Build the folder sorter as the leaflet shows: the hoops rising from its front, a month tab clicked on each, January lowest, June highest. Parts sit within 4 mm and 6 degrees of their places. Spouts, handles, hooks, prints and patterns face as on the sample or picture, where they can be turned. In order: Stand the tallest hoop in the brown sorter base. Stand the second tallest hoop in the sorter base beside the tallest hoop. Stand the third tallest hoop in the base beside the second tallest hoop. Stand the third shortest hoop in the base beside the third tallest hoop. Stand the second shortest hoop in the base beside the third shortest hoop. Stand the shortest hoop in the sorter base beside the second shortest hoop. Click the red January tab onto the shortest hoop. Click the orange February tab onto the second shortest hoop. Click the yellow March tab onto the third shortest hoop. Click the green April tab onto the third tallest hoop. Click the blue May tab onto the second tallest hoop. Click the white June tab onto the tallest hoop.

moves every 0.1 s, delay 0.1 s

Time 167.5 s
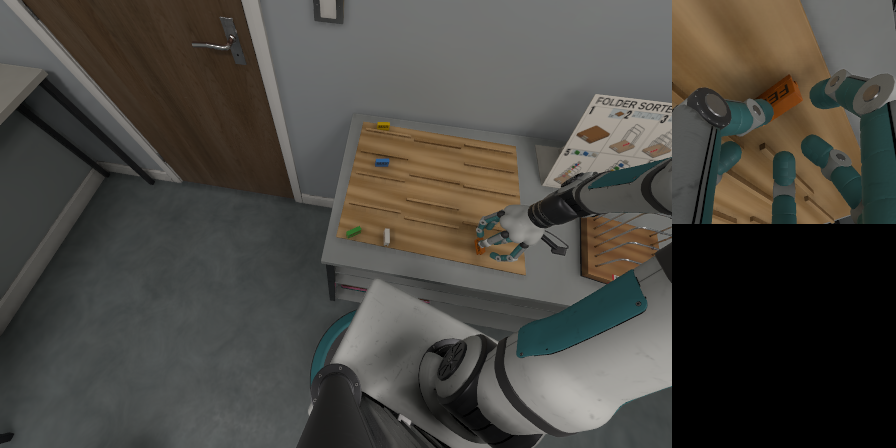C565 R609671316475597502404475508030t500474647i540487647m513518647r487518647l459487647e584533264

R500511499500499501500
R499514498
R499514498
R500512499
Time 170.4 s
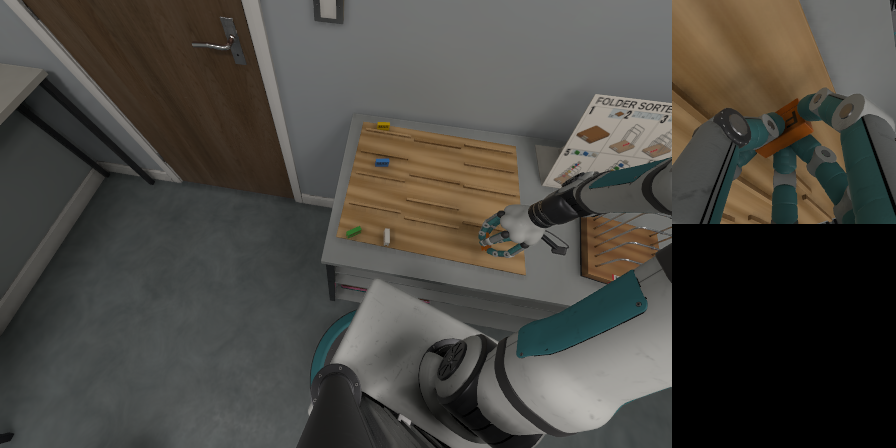C565 R608670316474597502404474507010t500487647i528492650m507511649r493511649l472492651e583532263

hold
R500499499
hold
R501499499500501500500
R507497498500504500500
R514495496499509500500
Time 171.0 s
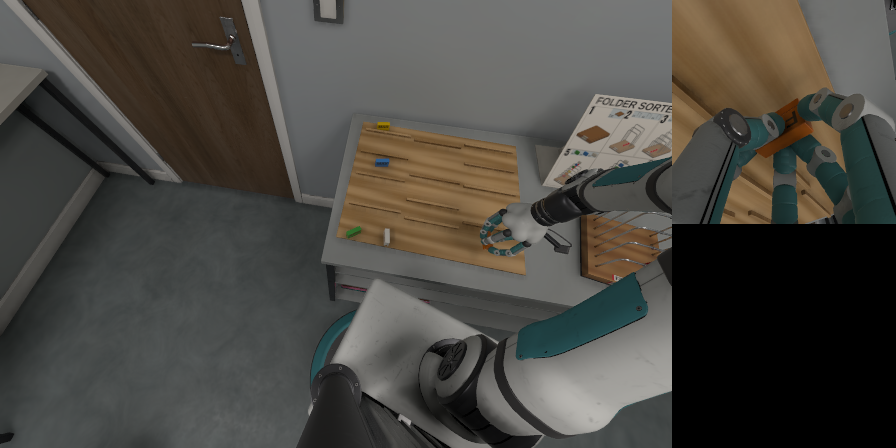C565 R609669316474597502404474508010t500487647i528492650m507511649r493511649l472492651e583532262

R527491493499517499500
R540488490498525498500
R551485487498532498500
R557483486498535498500
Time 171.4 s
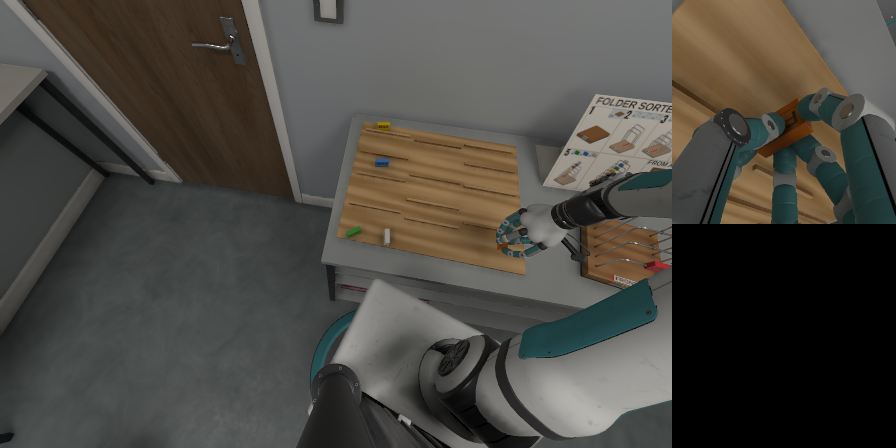C565 R623665313477597507410476537010t500487647i528492650m507511649r493511649l472492651e586532258

R560482486498536497500
R561482486498535497500
R560482487499534498500
R559482487500534498500
